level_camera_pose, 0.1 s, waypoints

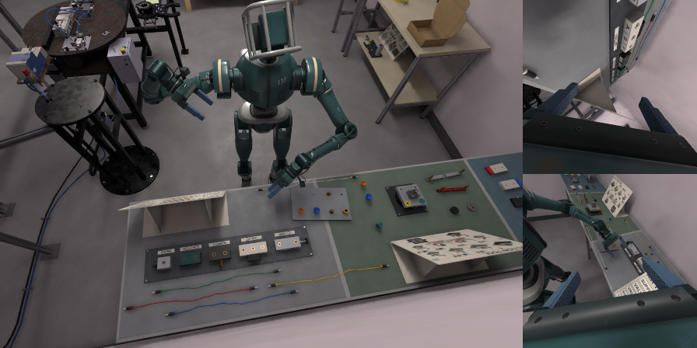R -195 738 690, 76 58 -30, -13 -32 -94, 110. L 69 1078 498, -70 48 -53, -5 -77 -63, 110. Base. Camera 2099, 2 88 48, 100 -3 0
R451685423576558470487468406110 L517769374430548447495423437110 B500500500

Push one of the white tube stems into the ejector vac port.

R451684423 L516776378431557456501439421110
